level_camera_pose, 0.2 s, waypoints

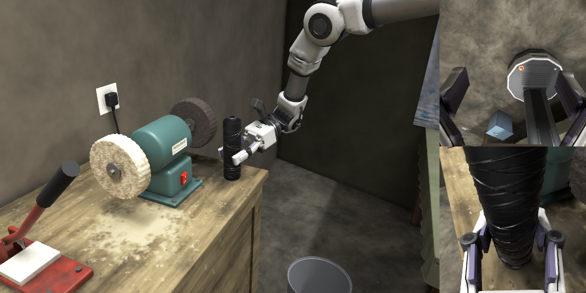R 24 390 795, -76 26 -59, -61 1 79, 45. L 62 203 -149, 0 100 0, -30 0 95, 96. Camera 459, 0 42 91, 100 1 0
R506598449424526441439501579045 L515551213500600500470500595096

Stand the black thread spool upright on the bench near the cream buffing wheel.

R506598449424527441439502579036
